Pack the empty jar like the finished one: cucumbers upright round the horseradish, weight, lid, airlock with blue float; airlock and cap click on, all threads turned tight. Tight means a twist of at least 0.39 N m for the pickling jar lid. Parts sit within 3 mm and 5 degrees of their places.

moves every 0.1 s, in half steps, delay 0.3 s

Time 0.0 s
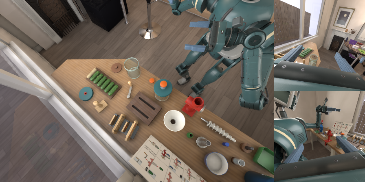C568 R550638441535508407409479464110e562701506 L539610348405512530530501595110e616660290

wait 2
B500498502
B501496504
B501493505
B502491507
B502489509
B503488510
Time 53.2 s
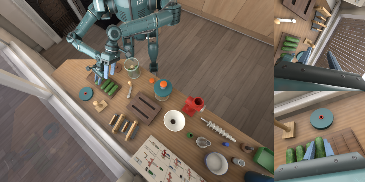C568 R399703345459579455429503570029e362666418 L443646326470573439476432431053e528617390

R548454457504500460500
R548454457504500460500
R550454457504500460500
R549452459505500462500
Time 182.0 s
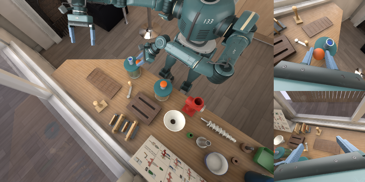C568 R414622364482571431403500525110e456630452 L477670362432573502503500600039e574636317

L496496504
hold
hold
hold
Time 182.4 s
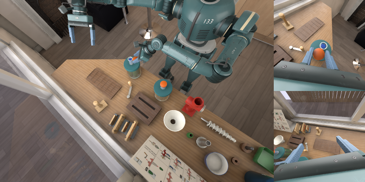C568 R414622364482571431403500525110e456630452 L474667365433573513519500598039e573636317

L487502507
L471504516e475494521
L460508525
L457508527501498501500
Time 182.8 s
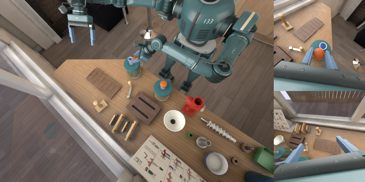C568 R414622364482571431403500525110e456630452 L473667365433573513519500598039e572636318

L468514519
L483516508
L496518501
L500518500
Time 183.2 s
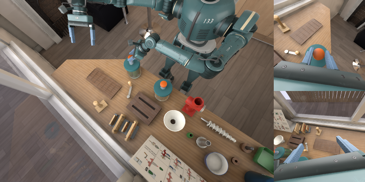C568 R414622364482571431403500525110e456629452 L464669370432573513518500598039e566637324

L500512500
L500504500
hold
hold
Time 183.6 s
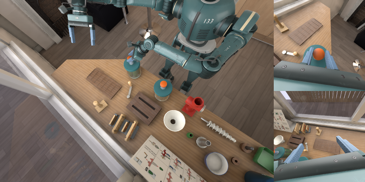C568 R414622364482571431403500525110e456629452 L464672370432572513518500598039e565639325

L500502500500500500490
L500506500
L500510500
L500516500
L500520500
L500526500
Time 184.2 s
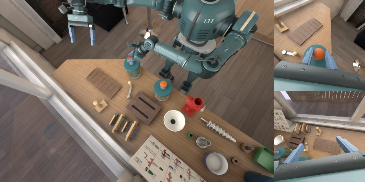C568 R414622364482571431403500525110e456629452 L464673370432572513518500598038e565639324

L500530500
L500536500
L500540500
L500544500
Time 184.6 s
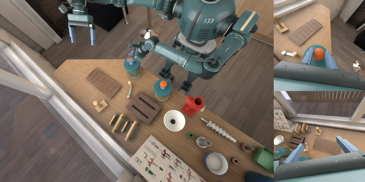C568 R415622364482571431403500525110e456629452 L464673370430570513518500598038e566639324

L500548500
L500552500
L496502498501500499500
hold
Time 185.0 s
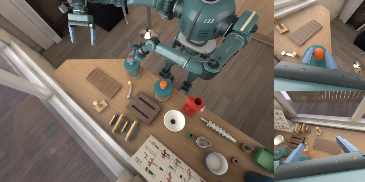C568 R415621364482571431403500525110e456629452 L464673370429569513518500598039e566640323

L496498498499500499500
hold
hold
hold
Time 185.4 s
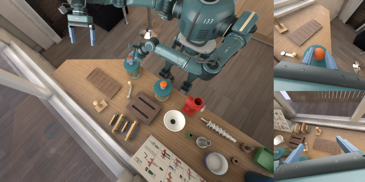C568 R414622364483571431403500525110e456629452 L463674370430570513518500598038e566640323

hold
R500502500 L500496500499500499500
hold
hold
hold
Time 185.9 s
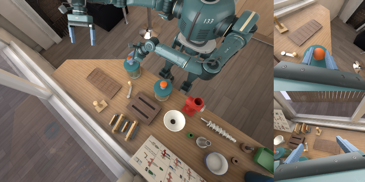C568 R414622364482571431403500525110e456629452 L463674370430570513518500598038e566640324

L500500500500500500512
L500502500
hold
hold
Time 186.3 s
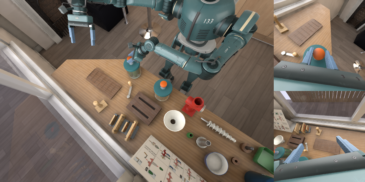C568 R414622364482571431403500525110e456629452 L463673370430570513518500598041e566640324

hold
L503500500
L513488499
L524472496
L534460492
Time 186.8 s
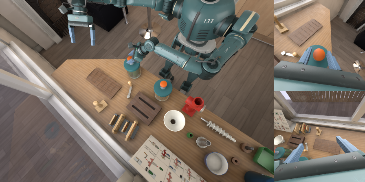C568 R414622364482571431403500525110e456629452 L463674370430571513518500598050e566640324

L538454491
L544446491
L547436491
L548434490
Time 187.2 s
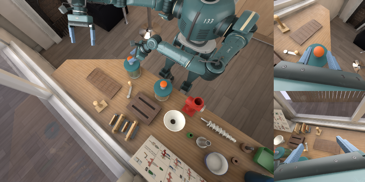C568 R414622364483571431403500525110e456629452 L469667369430570513518500598050e570636320

L545436493
L536450494500500500500
L524466496
L511484497
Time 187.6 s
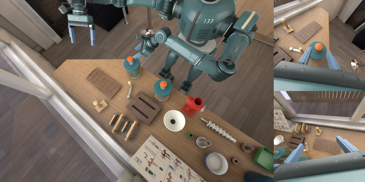C568 R414622364483571431403500525110e456629452 L479654367430570513518500598050e577629316

hold
hold
hold
hold
